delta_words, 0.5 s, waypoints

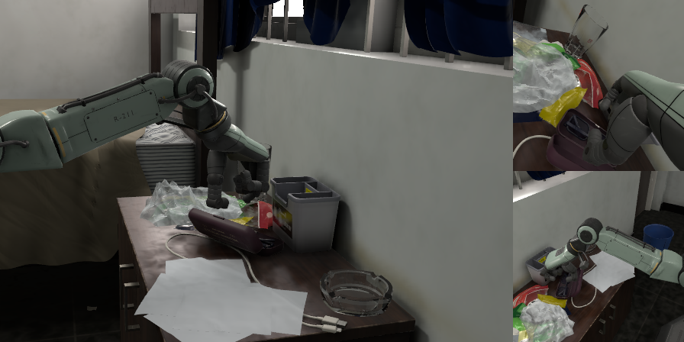R -23 333 1045, 7 100 -7, 68 1 74, 25, tips 22 26 129, 22 87 131, 8 52 88, -13 49 77. Camera 394, 1 24 97, 100 -4 0

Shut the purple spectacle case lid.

R left 27 up 32 near 14 tipnear 18 ccw 3 tipright 6t500500500i500500499m500500501r500499503
